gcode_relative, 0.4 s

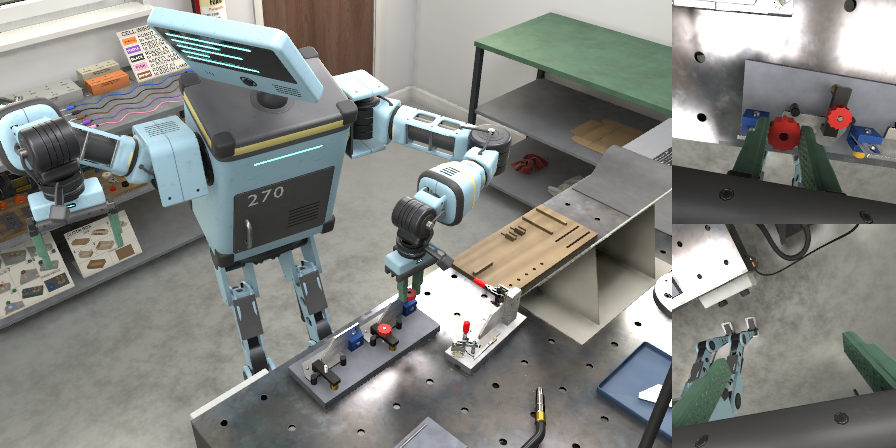R 337 -482 426, 0 0 -100, 0 -100 0, 110. L 442 141 128, 0 1 -100, 13 -99 -1, 29. Base. Camera 1329 -505 1125, -71 37 -59, 48 88 -2

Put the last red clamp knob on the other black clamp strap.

T2 G91 G1 X18.4 Y-93.0 Z-5.3 A-0.2 B0.3 C29.7 S0.0
